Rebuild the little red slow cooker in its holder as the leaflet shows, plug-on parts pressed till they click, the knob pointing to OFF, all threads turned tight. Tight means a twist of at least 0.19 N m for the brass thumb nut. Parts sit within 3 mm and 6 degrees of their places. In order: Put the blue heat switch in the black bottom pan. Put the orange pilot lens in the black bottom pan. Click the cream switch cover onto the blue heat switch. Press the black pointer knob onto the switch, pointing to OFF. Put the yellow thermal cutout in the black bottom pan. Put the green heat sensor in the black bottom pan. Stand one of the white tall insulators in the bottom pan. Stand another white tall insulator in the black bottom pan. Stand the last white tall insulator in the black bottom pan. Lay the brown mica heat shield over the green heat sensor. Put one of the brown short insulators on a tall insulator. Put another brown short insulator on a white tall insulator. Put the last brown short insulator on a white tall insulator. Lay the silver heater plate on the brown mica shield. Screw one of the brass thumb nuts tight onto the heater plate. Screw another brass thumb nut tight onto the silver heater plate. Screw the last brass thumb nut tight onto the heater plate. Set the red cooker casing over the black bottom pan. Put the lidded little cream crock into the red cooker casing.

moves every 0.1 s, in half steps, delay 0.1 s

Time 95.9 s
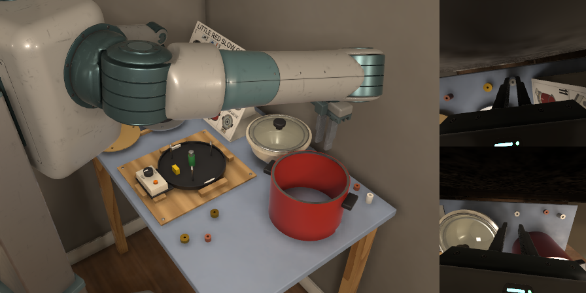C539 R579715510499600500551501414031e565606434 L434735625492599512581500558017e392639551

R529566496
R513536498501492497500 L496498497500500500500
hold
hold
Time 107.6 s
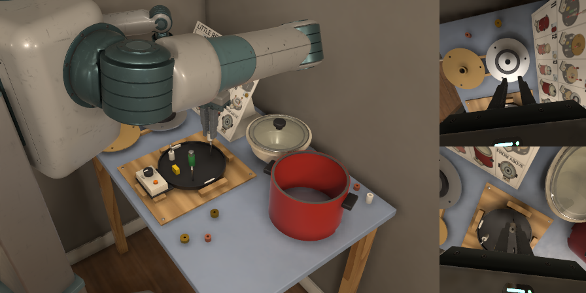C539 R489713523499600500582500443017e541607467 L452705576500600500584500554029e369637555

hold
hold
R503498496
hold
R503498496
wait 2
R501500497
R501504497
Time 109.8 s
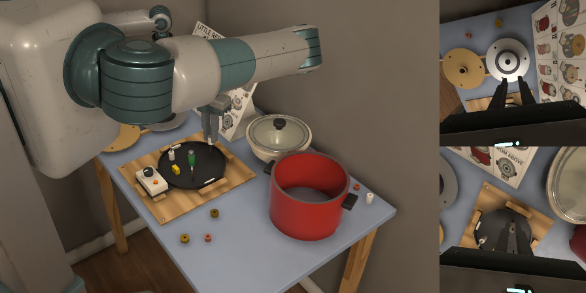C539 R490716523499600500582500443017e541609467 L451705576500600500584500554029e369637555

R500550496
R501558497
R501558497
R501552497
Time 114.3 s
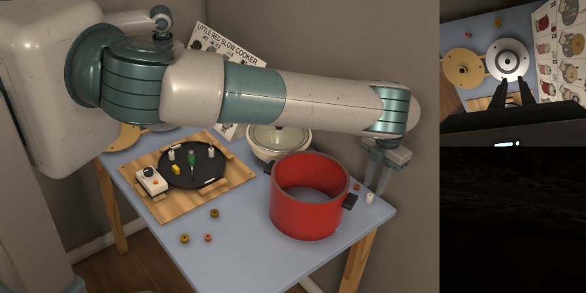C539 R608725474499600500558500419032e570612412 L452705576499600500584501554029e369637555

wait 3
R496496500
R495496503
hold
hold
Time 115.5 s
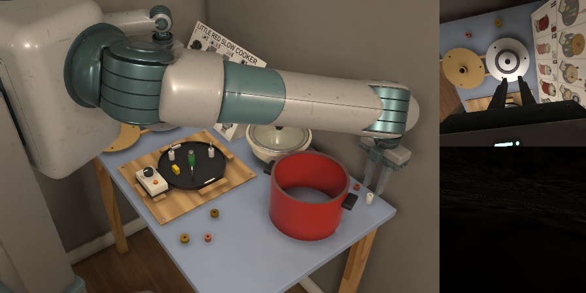C539 R608726474500600500558500419032e570612413 L452705576499600500584501554029e369637555

R496552497
R496538497
hold
hold
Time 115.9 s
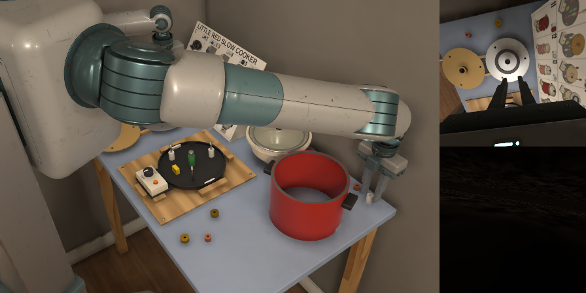C539 R608734474500600500558500419032e567617417 L452705576499600500584501554029e369637555

R497500499
hold
R497498499500502500467
hold
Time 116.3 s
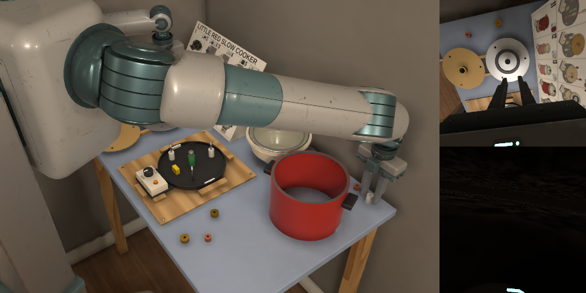C539 R608735474500600500558500419032e567618417 L452705576499600500584500554029e369637555

hold
hold
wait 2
R493466499
R487434500
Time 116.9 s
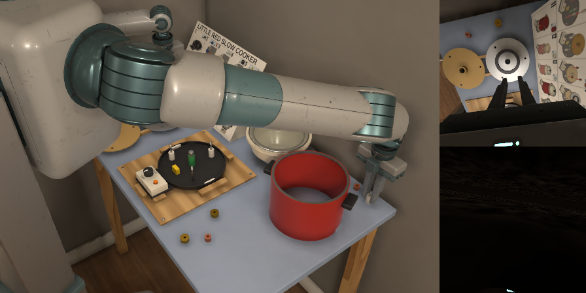C539 R608735474500600500557500418017e567618417 L452705576499600500584501554029e369637555

R472398503500502500500
R454378503500504500500
R438368507500506500500
R426368509498508501500
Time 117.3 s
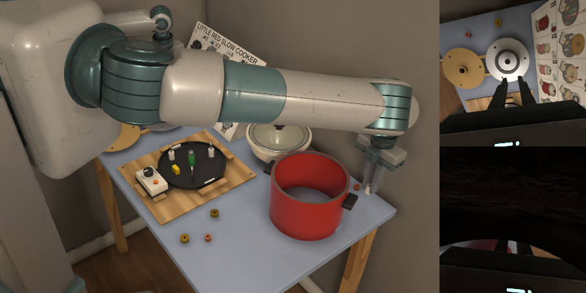C539 R605723475500600500557500418017e571608411 L452705576499600500584501554029e369637555

R419370508498510501500
R411374510499510503500e513422473
R398390512499512503500e509436482
R383412513499514503500e504450491
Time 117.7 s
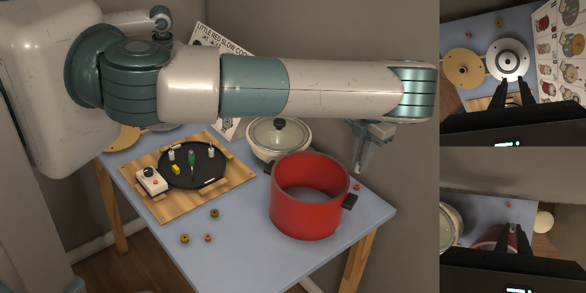C539 R593704477501600500553500415017e575595403 L452705576499600500584501554029e369637555

R367446516498514501500e501470506
R356472517498516501500e498484523
R351492520498516501500
R348500519499518503500
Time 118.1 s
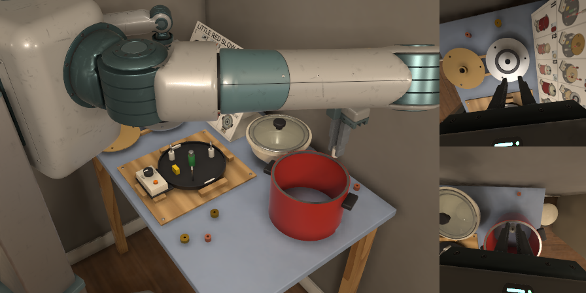C539 R575693479501600500547500412017e575588402 L452705576499600500584501554029e369637555

R348504519501516502500
R348506519501516502500
R348506519501516502500e485514573
R348508519501518502500
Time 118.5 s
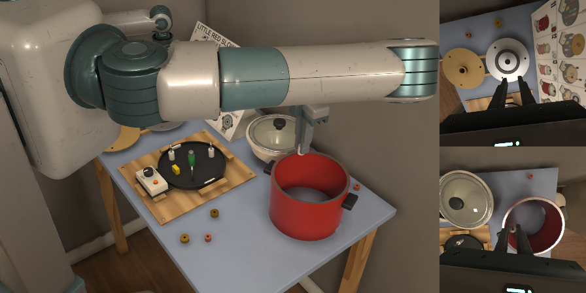C539 R552694483501600500538500408017e574589409 L452705576499600500584501554029e369637555

R348510519501518502500
R348514519500518500500
R350516518500516500500
R350518518501516502500e458538602
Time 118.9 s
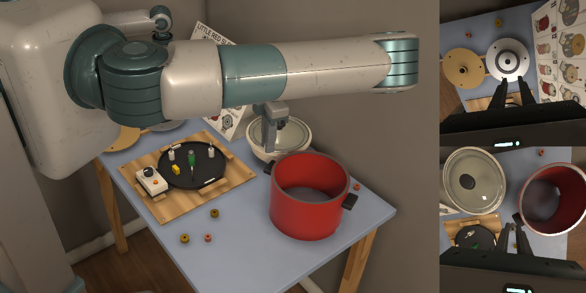C539 R529695486500600500529500404017e571592422 L452705576499600500584501554029e369637555

R350518518501516502500
R350518518501516502500
R350518518501518502500
R352520517501518502500
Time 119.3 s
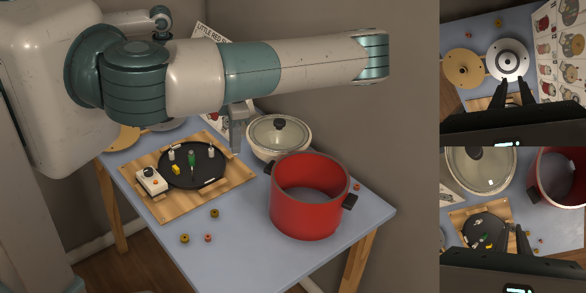C539 R505698489500600500521500402017e565598438 L452705576499600500584501554029e369637555

R359532518501516502500
R373546515501514502500e421564587
R406562510
R440568506502506499500
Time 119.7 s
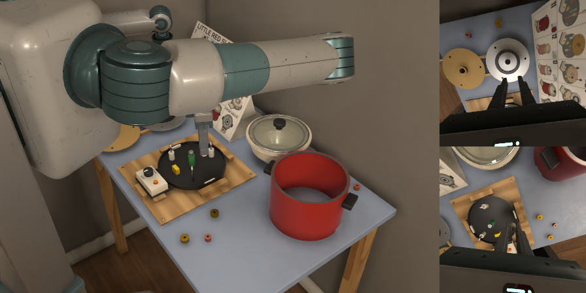C539 R486702492500600500513500401017e553608453 L452705576499600500584501554029e369637555

R471554501
hold
hold
R498502496
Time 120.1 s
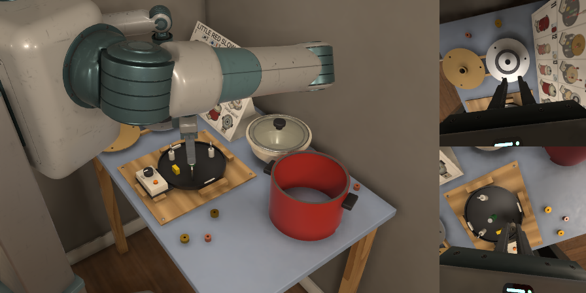C539 R476712494500600500509500400017e547615458 L452705576500600500584500554029e369637555

R498500496
hold
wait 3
R503500496
hold
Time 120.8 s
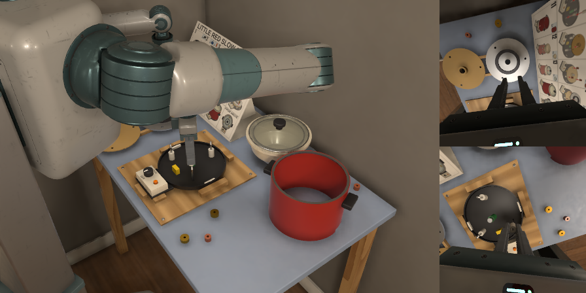C539 R476713494500600501509501400017e547616458 L452705576500600500584500554029e369637555

hold
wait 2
R500502496
R500506496498500501500
R500510496
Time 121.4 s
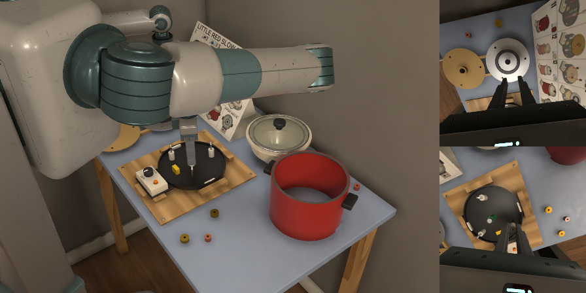C539 R476713493500600501509501400017e547616458 L452705576500600500584500554029e369637555

R501510497
R501510497
R501510497
R501510497
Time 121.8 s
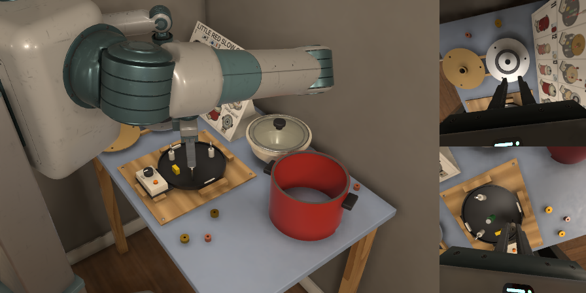C539 R476714493500600500509500400017e547617457 L452705576500600500584500554029e369637555

R499510498
hold
hold
hold
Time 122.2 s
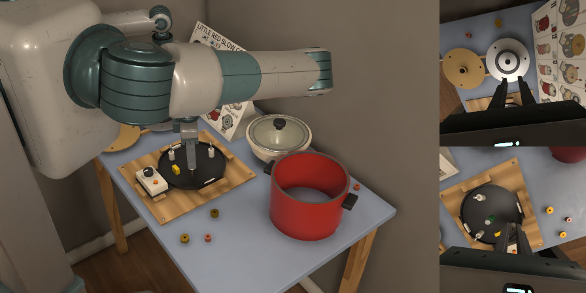C539 R476716493500600500509500400017e547618457 L452705576500600500584500554029e369637555

hold
R500514496
R501532497
R501550497
R501560497
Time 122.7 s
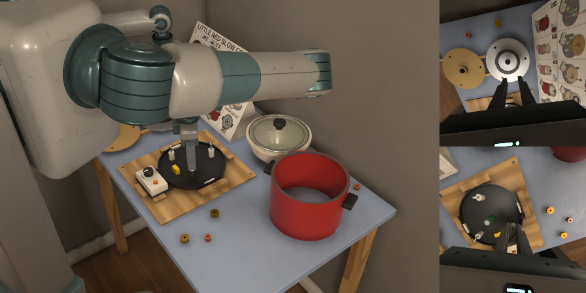C539 R476718493500600500509500400017e546619457 L452705576500600500584500554029e369637555

R501558497
R501550497
R499534498
R499520498502500499512
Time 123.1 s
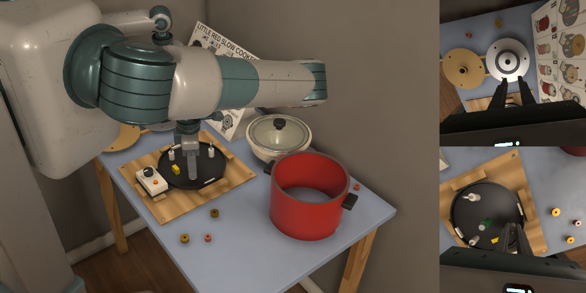C539 R476727493500600499509499400017e544625456 L452705576500600500584500554029e369637555

hold
hold
hold
hold
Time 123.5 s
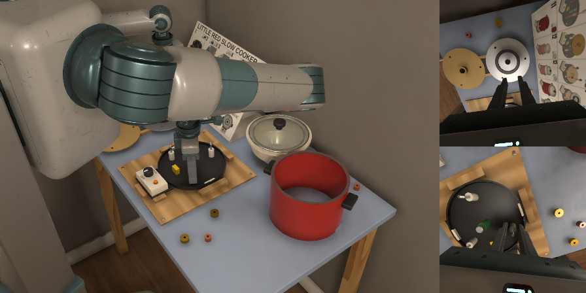C539 R476730493500600500509500400029e543627456 L452705576500600500584500554029e369637555

hold
R501478497
R501456497
R501430497e517454507
R498418496e519444511
R499420498
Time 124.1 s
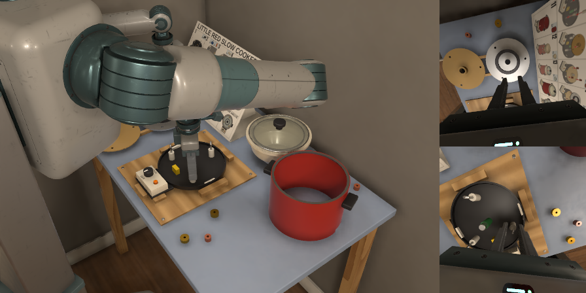C539 R476725493500600500509500400029e545624456 L452705576500600500584500554029e369637555

R501432497
R501454497
hold
hold
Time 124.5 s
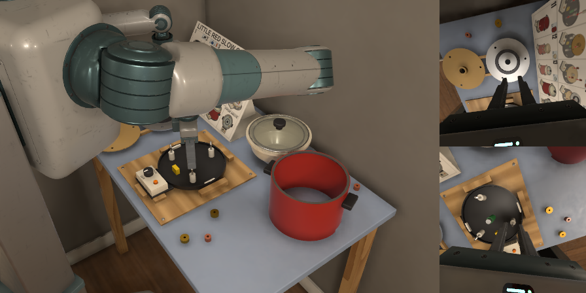C539 R476714493500600500509500400029e547617457 L451705576500600500584500554029e369637555

R499496498
hold
hold
hold
